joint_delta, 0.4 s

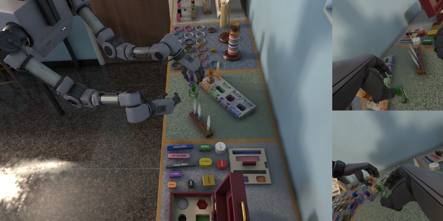R joints 35 -5 71 55 -68 13, 655 -11 162, -16 89 -42, 98 18 0, 29, tips 15 25 124, 22 69 125, 5 69 126, -11 40 66, -27 38 59. L joints 44 -15 64 -14 -66 3, 718 127 148, 9 0 -100, -99 8 -9, 38, tips 15 -20 124, 23 -73 125, 5 -73 125, -13 -73 122, -34 -74 110. Torso joints 461. Base. Camera 1065 -772 1083, -33 55 -77, 92 39 -11

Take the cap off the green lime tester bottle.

R500500500500500500501t500498500i500501500m500501500r500500500l500500500 L496502499502506499499t500499500i500501500m500501500r500501500l500500500
